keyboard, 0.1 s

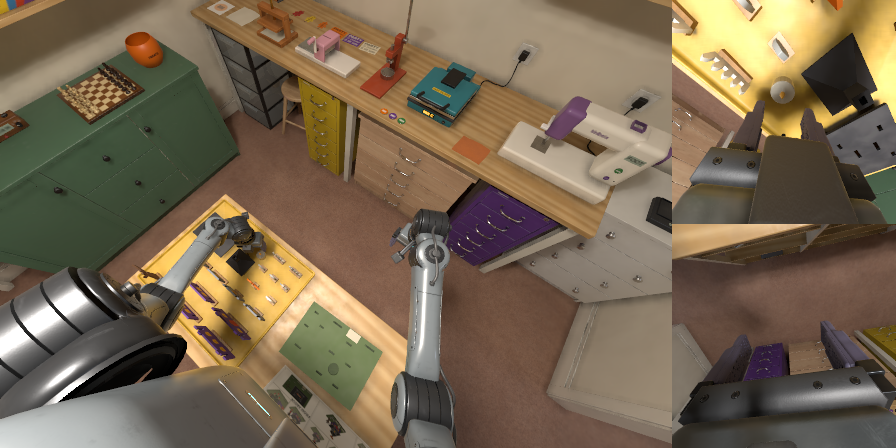R 223 744 237, 0 100 0, -78 0 63, 94. L -328 978 328, 0 100 0, -100 0 -1, 52. Base. Head 39 66. Camera 1054, 0 91 41, 100 0 0

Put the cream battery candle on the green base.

L> d1 f1 s3 e4
